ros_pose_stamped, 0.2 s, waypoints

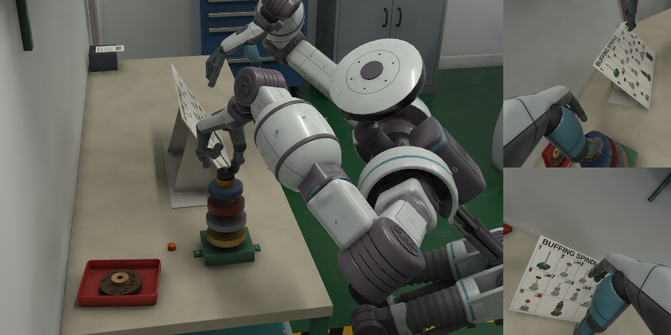R 590 -120 287, 0 0 -100, 100 0 0, 119, tips 21 -14 152, 30 130 154, 6 130 154. L 587 264 227, 0 0 -100, -91 42 0, 27, tips 34 -28 152, 21 -96 154, 9 -54 92. Camera 387 1636 961, 8 -88 -47, -100 -9 0
right_pose: {position: {x: 0.5897, y: -0.1201, z: 0.2871}, orientation: {x: -0.707, y: -0.707, z: -0.002, w: 0.000}}
right_gripper: {position: 0.1190}
right_thumb: {thumb_x: 0.0213, thumb_y: -0.0135, thumb_z: 0.1519}
right_index: {index_x: 0.0299, index_y: 0.1296, index_z: 0.1536}
right_middle: {middle_x: 0.0057, middle_y: 0.1301, middle_z: 0.1545}
left_pose: {position: {x: 0.5867, y: 0.2644, z: 0.2274}, orientation: {x: -0.537, y: 0.844, z: 0.001, w: 0.000}}
left_gripper: {position: 0.0266}
left_thumb: {thumb_x: 0.0339, thumb_y: -0.0283, thumb_z: 0.1525}
left_index: {index_x: 0.0213, index_y: -0.0963, index_z: 0.1540}
left_middle: {middle_x: 0.0088, middle_y: -0.0543, middle_z: 0.0924}

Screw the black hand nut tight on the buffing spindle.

right_pose: {position: {x: 0.5900, y: -0.1190, z: 0.2870}, orientation: {x: -0.707, y: -0.707, z: -0.001, w: -0.001}}
right_thumb: {thumb_x: 0.0213, thumb_y: -0.0134, thumb_z: 0.1520}
right_index: {index_x: 0.0300, index_y: 0.1295, index_z: 0.1536}
left_pose: {position: {x: 0.5990, y: 0.2877, z: 0.2265}, orientation: {x: -0.535, y: 0.845, z: 0.002, w: -0.001}}
left_gripper: {position: 0.0382}
left_thumb: {thumb_x: 0.0219, thumb_y: -0.0159, thumb_z: 0.1535}
left_index: {index_x: 0.0214, index_y: -0.0971, index_z: 0.1540}
left_middle: {middle_x: 0.0088, middle_y: -0.0543, middle_z: 0.0925}
